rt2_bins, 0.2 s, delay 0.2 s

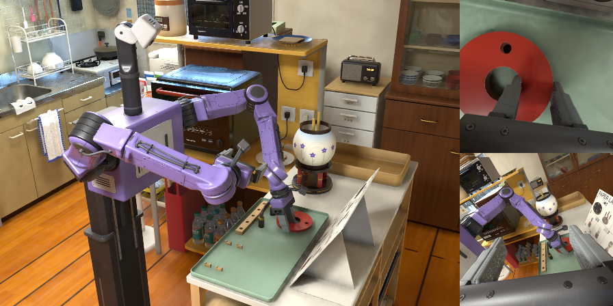R 545 -101 437, -18 97 -15, 96 13 -24, 94. L 515 260 21, 29 1 -96, 2 -100 0, 44. Base. Camera 1146 -1133 1000, -49 77 -41, 85 53 -2

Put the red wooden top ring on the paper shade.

0 128 128 128 128 128 128 0 128 130 142 128 128 131 163 128 128 128
